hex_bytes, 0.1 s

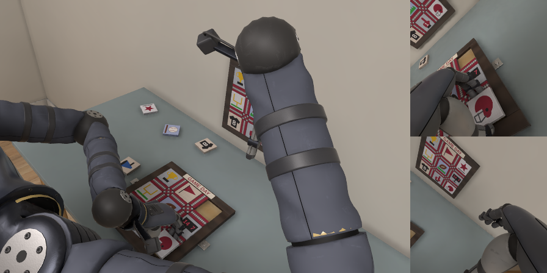R 137 344 443, 0 100 0, 64 0 77, 96, tips 15 -12 123, 21 106 124, 4 106 125, -13 107 122, -28 104 102. L -55 689 454, 0 100 0, -73 0 -69, 53, tips 15 -12 124, 24 -81 126, 6 -80 126, -10 -41 61, -22 -40 56. Camera 721, 4 62 78, 100 -7 0

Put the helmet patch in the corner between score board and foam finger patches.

80080080080080080000080080080080080080080080080080080080080080080080080080080080080071D80081B8008037E68008007E7800800800800800800800
